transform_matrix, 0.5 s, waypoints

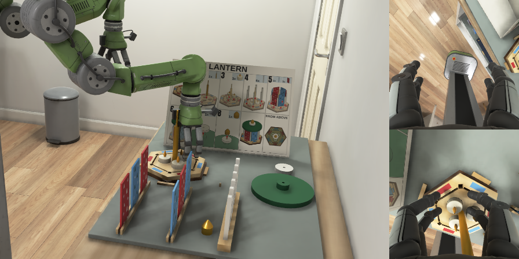R 459 -168 64, 0 0 -100, -18 -98 0, 51, tips 18 -33 146, 18 34 147, -18 34 146, -18 -34 146. L 346 171 221, 0 0 -100, 20 -98 0, 126, tips 18 74 147, 18 -74 147, -18 -74 147, -18 74 147. Base. Camera -198 -1298 657, 48 80 -37, 87 -49 7
right matrix: 0.983 -0.182 0.000 0.459 -0.182 -0.983 -0.005 -0.168 0.001 0.004 -1.000 0.064; gripper: 0.051; thumb: 0.018 -0.033 0.146; index: 0.018 0.034 0.147; middle: -0.018 0.034 0.146; ring: -0.018 -0.034 0.146
left matrix: 0.980 0.199 -0.001 0.346 0.199 -0.980 0.000 0.171 -0.001 0.000 -1.000 0.221; gripper: 0.126; thumb: 0.018 0.074 0.147; index: 0.018 -0.074 0.147; middle: -0.018 -0.074 0.147; ring: -0.018 0.074 0.147
base: 0.000 0.000 0.000

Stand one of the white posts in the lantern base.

right matrix: 0.648 -0.762 -0.001 0.480 -0.762 -0.648 -0.003 -0.232 0.002 0.002 -1.000 0.119; gripper: 0.052; thumb: 0.018 -0.034 0.146; index: 0.018 0.034 0.146; middle: -0.018 0.035 0.146
left matrix: 0.981 0.194 0.002 0.345 0.194 -0.981 -0.002 0.172 0.002 0.003 -1.000 0.221
base: 0.000 0.000 0.001
